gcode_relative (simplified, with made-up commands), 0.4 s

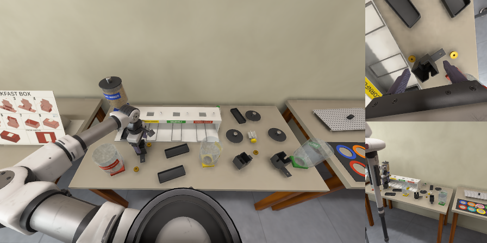R 642 220 109, 0 0 -100, -99 14 0, 84. Base. Head 1 49. Camera 248 1 735, 66 1 -75, 1 -100 0

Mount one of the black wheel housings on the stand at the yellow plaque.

G91 G1 X7.0 Y11.6 Z-4.4 A0.0 B0.0 C11.9 S84.0
